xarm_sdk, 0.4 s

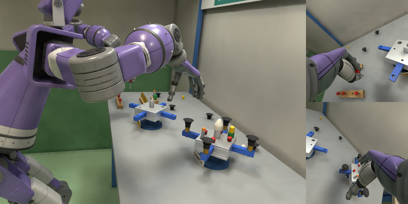R 433 -369 251, 0 0 -100, 100 0 0, 96, tips 15 -12 123, 21 106 124, 4 106 125, -13 107 122. L 493 141 193, 0 0 -100, -100 0 0, 7, tips 15 -33 124, 24 -54 125, 6 -58 125, -11 -43 56. Base. Camera -81 -939 468, 53 79 -31, 84 -54 6
right.set_servo_cartesian([432.9, -368.7, 250.7, 180.0, 0.0, 90.0])
right.set_gripper_position(850)
right.move_thumb(15.0, -12.0, 123.1)
right.move_index(21.1, 105.7, 124.2)
right.move_middle(4.0, 106.2, 125.3)
right.move_ring(-12.5, 106.7, 121.6)
left.set_servo_cartesian([493.4, 141.1, 193.2, -179.7, 0.1, -89.7])
left.set_gripper_position(65)
left.move_thumb(15.1, -33.5, 124.2)
left.move_index(23.8, -53.9, 125.4)
left.move_middle(6.4, -57.8, 125.3)
left.move_ring(-10.7, -42.9, 56.0)
base.move(0.0, 0.0, 0.0)

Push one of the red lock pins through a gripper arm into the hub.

right.set_servo_cartesian([432.7, -369.1, 250.9, 180.0, -0.1, 90.0])
right.move_thumb(14.9, -11.9, 123.1)
right.move_ring(-12.6, 106.7, 121.6)
left.set_servo_cartesian([491.6, 39.7, 196.8, -180.1, -0.1, -88.4])
left.set_gripper_position(0)
left.move_thumb(16.1, -43.7, 121.2)
left.move_index(22.7, -50.0, 124.0)
left.move_middle(6.2, -51.9, 122.5)
left.move_ring(-10.8, -43.0, 56.0)
base.move(-0.1, 0.2, 0.0)
